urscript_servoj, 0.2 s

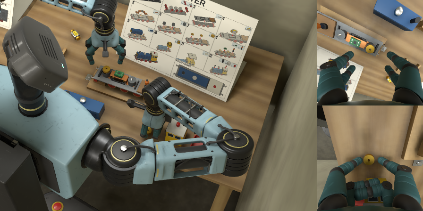R joints 85 55 -106 128 75 -76 65, 352 -171 18, 0 0 -100, 98 18 0, 32, tips 19 -24 131, 19 24 131, -19 -19 81, -19 12 105. L joints 107 28 -108 102 -78 77 -165, 446 71 127, 0 0 -100, -57 82 0, 72, tips 19 45 132, 19 -44 131, -19 -44 131, -19 44 131. Torso joints 676. Base. Camera -388 -540 1459, 48 24 -84, 52 -85 6
servoj([1.4865, 0.9657, -1.8580, 2.2349, 1.3028, -1.3250, 1.1264]) # right
rq_move(181) # right
set_thumb([0.019, -0.024, 0.131]) # right
set_index([0.019, 0.024, 0.131]) # right
set_middle([-0.019, -0.019, 0.081]) # right
set_ring([-0.019, 0.012, 0.105]) # right
servoj([1.8645, 0.4930, -1.8884, 1.7847, -1.3573, 1.3503, -2.8805]) # left
rq_move(90) # left
set_thumb([0.019, 0.045, 0.132]) # left
set_index([0.019, -0.044, 0.131]) # left
set_middle([-0.019, -0.044, 0.131]) # left
set_ring([-0.019, 0.044, 0.131]) # left
set_torso([0.676])
set_base([0.000, 0.000, 0.0000])

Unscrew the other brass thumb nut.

set_index([0.019, 0.025, 0.132]) # right
set_middle([-0.019, -0.021, 0.085]) # right
set_ring([-0.019, 0.021, 0.092]) # right
rq_move(171) # left
set_thumb([0.019, 0.023, 0.131]) # left
set_index([0.019, -0.027, 0.131]) # left
set_middle([-0.019, -0.032, 0.133]) # left
set_ring([-0.019, 0.030, 0.131]) # left
set_base([0.000, 0.000, -0.0002])
